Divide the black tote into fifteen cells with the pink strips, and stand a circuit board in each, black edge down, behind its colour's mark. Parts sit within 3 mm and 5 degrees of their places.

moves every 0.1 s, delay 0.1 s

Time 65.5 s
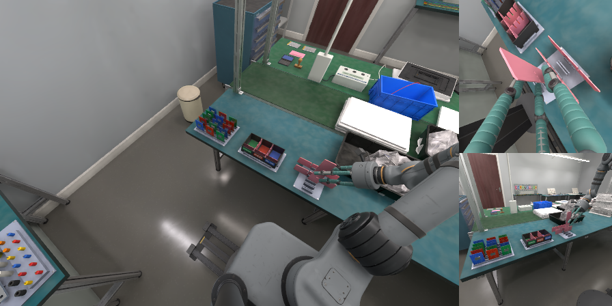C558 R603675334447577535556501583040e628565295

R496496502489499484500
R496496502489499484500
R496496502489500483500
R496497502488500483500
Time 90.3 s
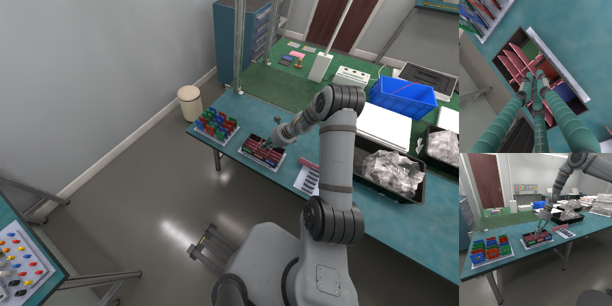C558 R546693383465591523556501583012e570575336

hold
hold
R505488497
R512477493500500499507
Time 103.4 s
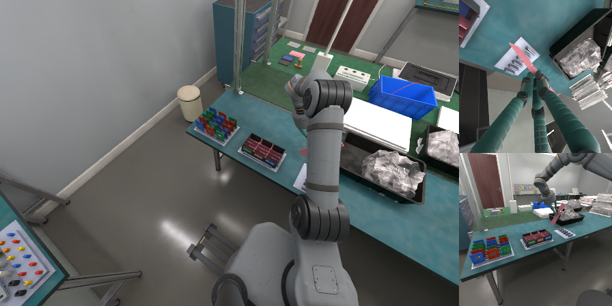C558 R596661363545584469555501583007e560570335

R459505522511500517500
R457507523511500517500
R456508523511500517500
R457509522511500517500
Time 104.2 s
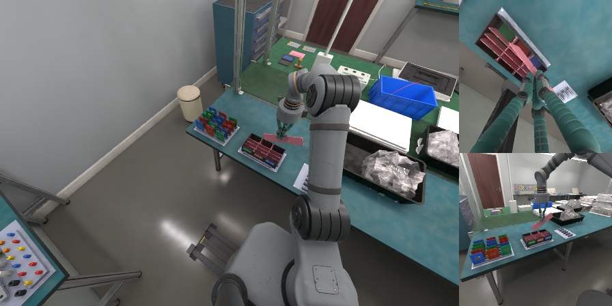C558 R561667381500600499555501583007e559564331

R473517513511500517500
R481520509511501517500
R488521506511501516500
R495517503509500513500
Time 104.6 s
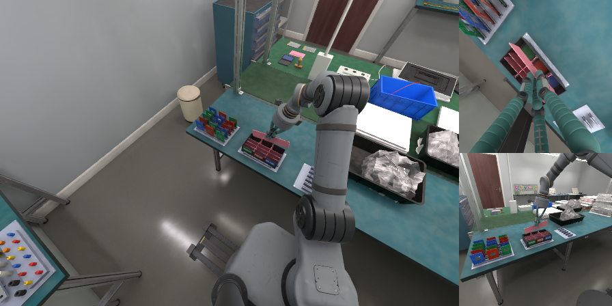C558 R550675387473595517556501583007e566565331

R500513500507500510500
R501508499504500506500
hold
hold
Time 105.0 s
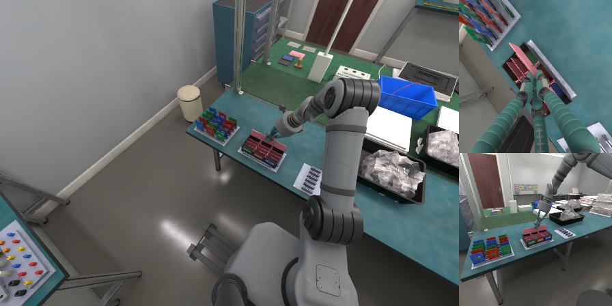C558 R550679387465591523556500583007e571567331

hold
hold
hold
hold
R499507500
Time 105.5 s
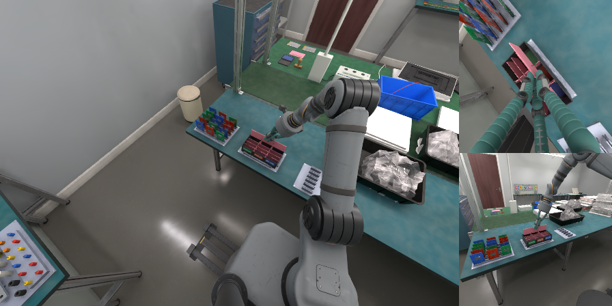C558 R550679387465591523556501583007e571567331

R499514500
R499518500500500501500
R501519500
R501518500
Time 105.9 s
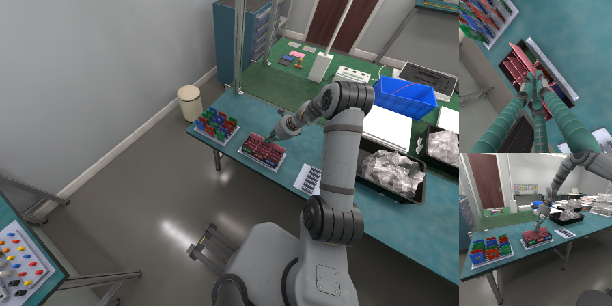C558 R549686387464590523555501583007e572572334

R501517500
R501515500
R501512500
R500506499
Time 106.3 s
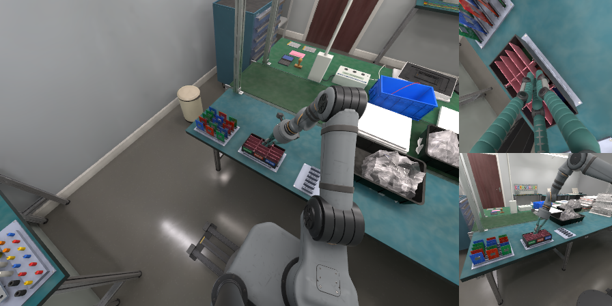C558 R549692387464590523555501583007e572577337

hold
hold
hold
R501501500500500500510
R501501500500500500505
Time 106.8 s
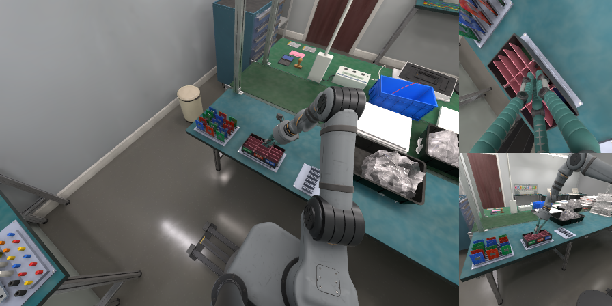C558 R549693387464590523555501583007e572577337

hold
R500500500
hold
hold
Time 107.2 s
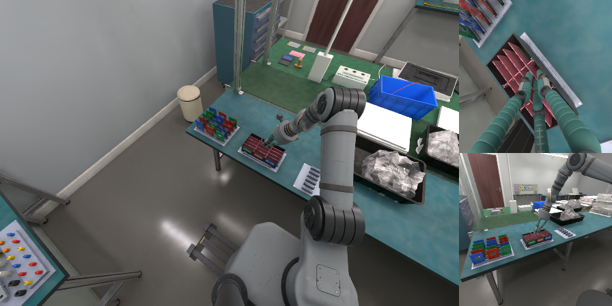C558 R550693387464590523556501583012e572577337

hold
R504489498
R508476495499500499510
R511464495499500498500
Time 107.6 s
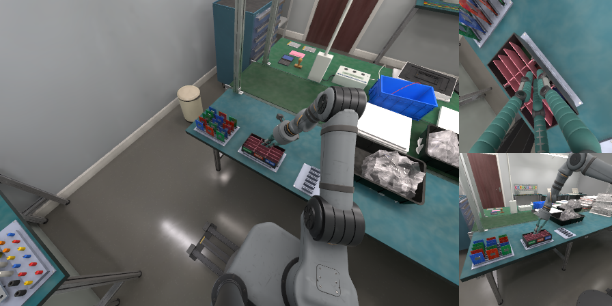C558 R551690386464590523556501583012e573573334

R507460500497500497500
R493472515494499493500
R479488530492499489500
R473499536492500488500
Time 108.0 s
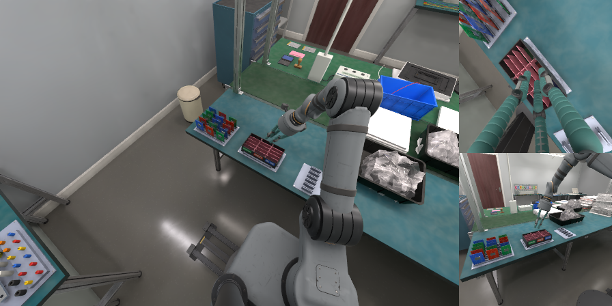C557 R550676390470594518555502584022e565569334

R475502535493501489500
R479502530495501490500
R483502524496500492500
R486502518497500494500
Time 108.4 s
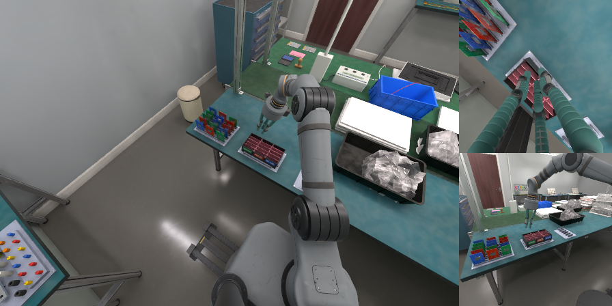C558 R541677403486599508556502583022e552586343

R493501510
hold
hold
R500499501
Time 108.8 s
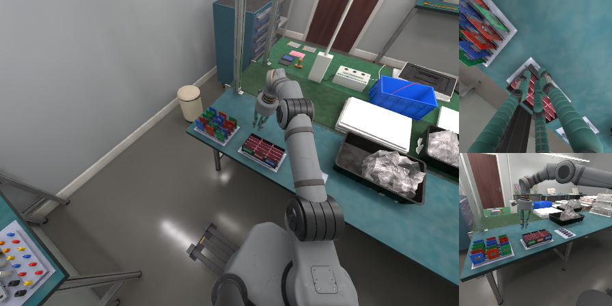C558 R538677406490599505556501583022e549592344

hold
hold
B500501500
B500507500
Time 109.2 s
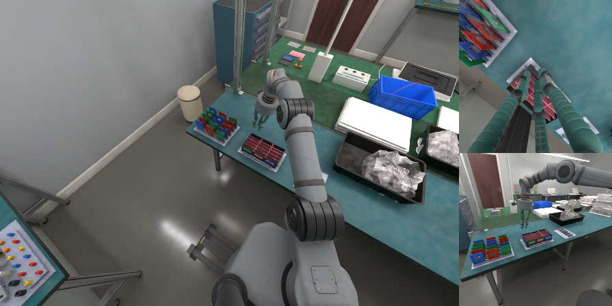C558 R538677406489599506556501583022e549592345

B500518500
B500531500
B500541500
B500550500
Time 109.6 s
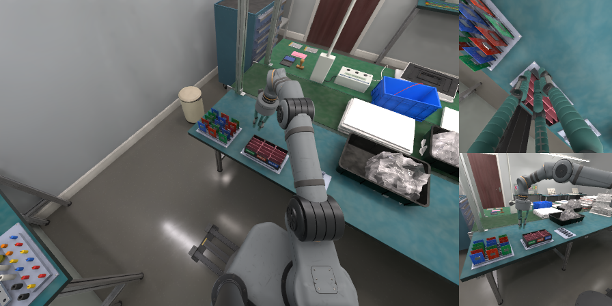C558 R538677407489599506556501583022e547591346

B500557500
B500562500
B500565501
B500567501
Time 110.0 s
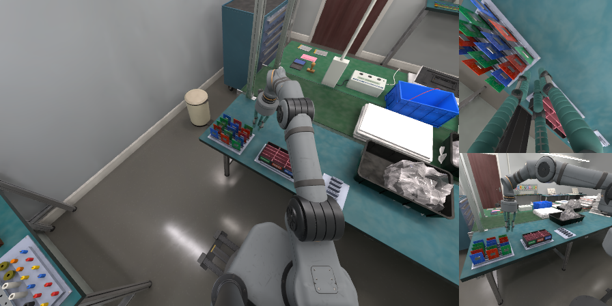C558 R538677407489599506556501583022e546591347

B500565500
B500561500
B500555500
B500547500
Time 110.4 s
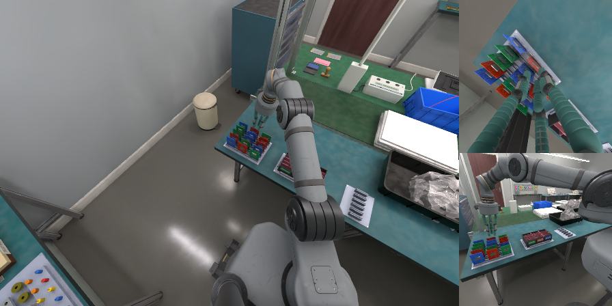C558 R538677406490599506556501583022e550591344

B500538500
B500528500
B500517500
hold
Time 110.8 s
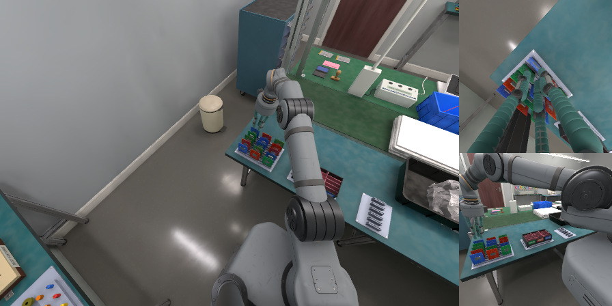C558 R539677406490599506556501583022e550592344

hold
R498504502501500500500
R494508505502500499500
R493507504
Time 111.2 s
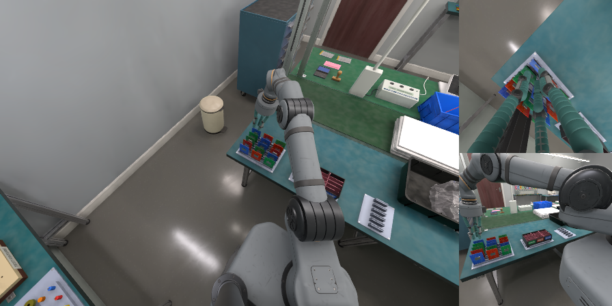C558 R538678407490599506556501583022e549592345

R497502502
hold
hold
R504501497499500501500
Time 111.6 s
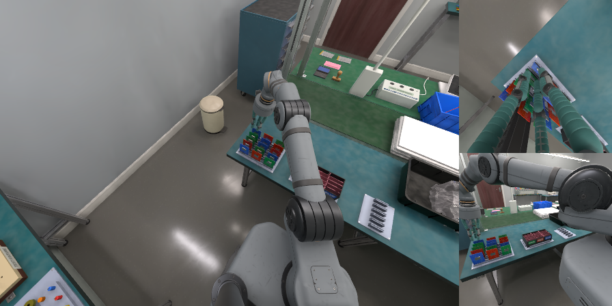C558 R537679408490599507556499583022e548593345

R507501495
R507500497499500501500
hold
hold
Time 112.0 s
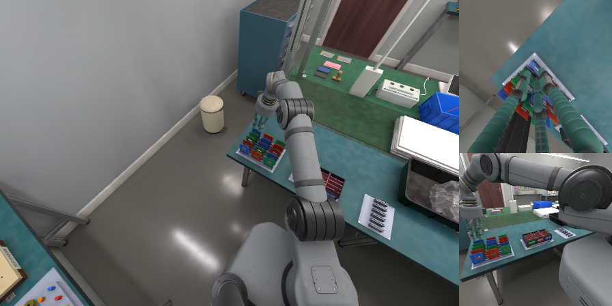C558 R539679407489599506556501583022e549592345

hold
R500508500500500499500
R499515500
R498516501
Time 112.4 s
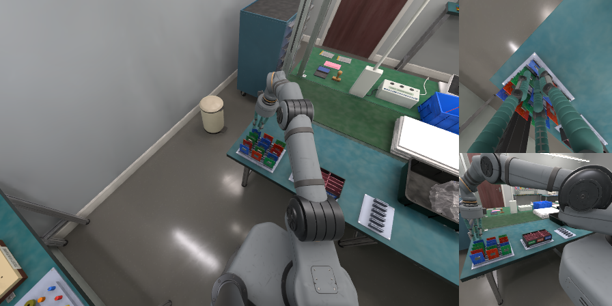C558 R539681407490599506556501583022e549594345

R498513501500500500478
R499509501
R500505501
R500502501
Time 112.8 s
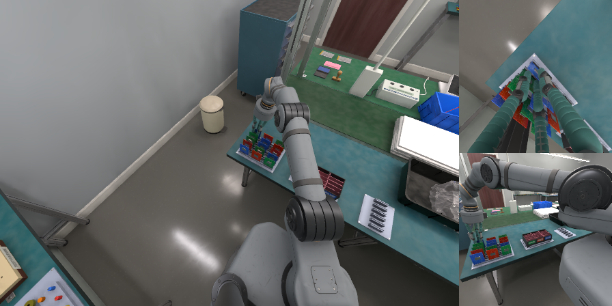C558 R538687407490599506556501583013e549598346

hold
hold
R500486500
R499470500
